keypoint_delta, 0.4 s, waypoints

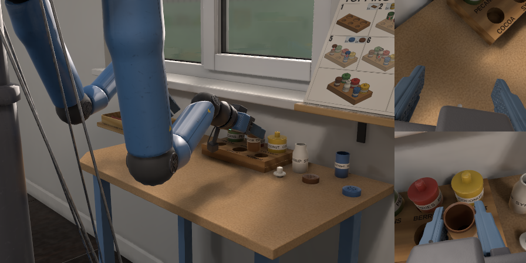R 161 341 1306, 65 47 60, 68 -1 -73, 37. L -89 325 1526, 60 79 -12, -19 0 -98, 88. Base. Camera 447, 0 25 97, 100 1 0

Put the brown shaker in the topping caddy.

R451499569502502497494502507 L500500499501501501500501501 B500500500
